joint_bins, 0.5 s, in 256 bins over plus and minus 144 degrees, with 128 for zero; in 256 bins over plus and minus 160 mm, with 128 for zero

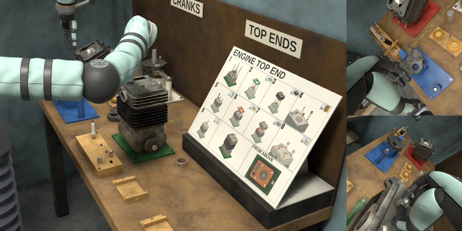R joints 82 42 -60 81 123 -78 -11, 544 -33 992, 0 -2 -100, 10 99 -2, 3, tips 15 27 90, 16 50 91, 5 37 60. L joints 119 73 -104 112 -107 104 -67, 455 229 1047, -1 -42 -91, 0 -91 42, 32, tips 13 -16 105, 20 -61 105, 5 -62 105. Torso joints 240. Base. Camera 95 -1165 1477, 42 79 -44, 89 -46 2

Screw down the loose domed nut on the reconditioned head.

137 131 114 145 95 126 209 0 128 130 128 128 127 127 128 128 125 128 128 128 128 128 128 128 103 128 128 128 128 128 128 128 128 128 128 128 128 128
